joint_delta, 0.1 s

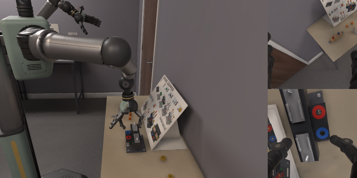R joints 97 55 -121 115 -73 -15 -2, 439 -351 101, 4 -19 -98, -87 48 -13, 63, tips 0 -44 145, 23 103 129, 0 37 147, -23 103 129. L joints -36 83 84 131 -70 27 164, 448 308 528, 61 -56 -56, -79 -48 -38, 126, tips 0 76 145, 23 -74 147, 0 -74 147, -23 -74 147. Torso joints 865. Camera 77 -1025 657, 44 80 -41, 88 -47 3

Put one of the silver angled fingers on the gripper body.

R491531521571544424606483t500507500i500500501m500488500r500500500 L499501499498501499499500
